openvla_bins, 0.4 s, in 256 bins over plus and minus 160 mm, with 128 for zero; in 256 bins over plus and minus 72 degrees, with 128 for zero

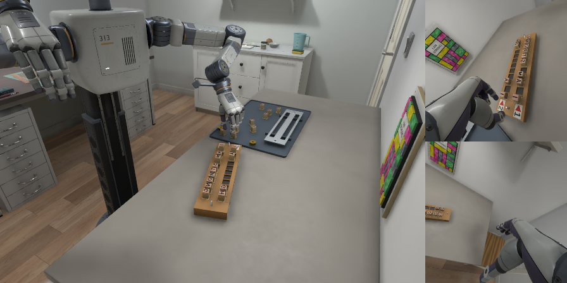R -312 -110 528, -1 86 50, 73 35 -59, 96, tips 15 -12 123, 21 106 124, 4 106 125, -13 107 122, -28 104 102. L 60 -47 1015, 0 86 51, -53 -43 73, 16, tips 16 -26 124, 15 -69 125, 6 -44 74, -10 -40 66, -21 -40 59. Base. Camera 1434, 1 -86 -50

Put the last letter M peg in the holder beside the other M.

128 128 128 128 128 128 255 128 128 128 128 128 128 128 128 128 128 128 128 128 128 128 124 106 166 128 170 153 41 128 128 128 128 128 128 128 128 128 128 128 128 128 128 128 128 128 128
